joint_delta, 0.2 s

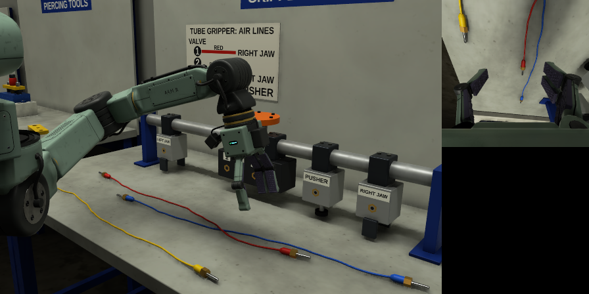R joints -37 100 68 113 -108 -91 -4, 625 -212 947, 5 -25 -97, 98 21 0, 96. Torso joints 580. Base. Camera -12 -702 1263, 71 65 -26, 68 -74 0

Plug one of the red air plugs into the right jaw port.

R545494542476537525493460 T501 B500500500
